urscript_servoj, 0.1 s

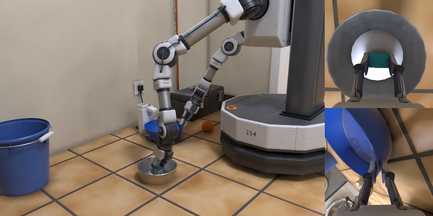R joints 57 -20 33 76 -23 -22, 525 108 82, 15 60 -79, -51 -63 -58, 10. L joints 56 37 72 -49 40 17, 301 551 40, 34 0 -94, -1 -100 0, 39. Torso joints 223. Camera -585 1422 700, 67 -69 -29, -72 -69 -3
servoj([0.9966, -0.3517, 0.5721, 1.3304, -0.3957, -0.3830]) # right
rq_move(229) # right
servoj([0.9767, 0.6455, 1.2490, -0.8493, 0.7059, 0.2913]) # left
rq_move(152) # left
set_torso([0.223])

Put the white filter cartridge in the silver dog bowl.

servoj([0.9872, -0.3492, 0.5579, 1.3270, -0.4015, -0.3872]) # right
rq_move(255) # right
servoj([0.9708, 0.6413, 1.2411, -0.8454, 0.7040, 0.2945]) # left
rq_move(177) # left
